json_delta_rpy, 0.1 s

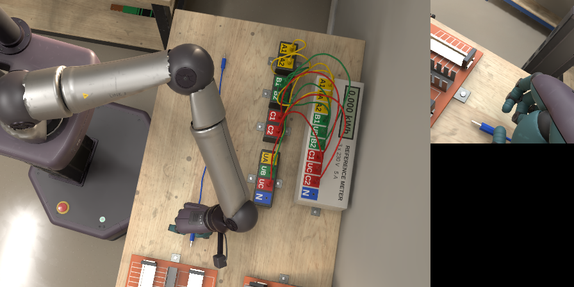R 447 -153 43, 2 -19 -98, -99 -10 0, 10, tips 18 30 106, 18 65 108, 6 44 74, -10 40 66, -22 39 60. Base. Camera 540 -175 1435, -7 19 -98, 96 28 -2

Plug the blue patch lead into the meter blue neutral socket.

{}
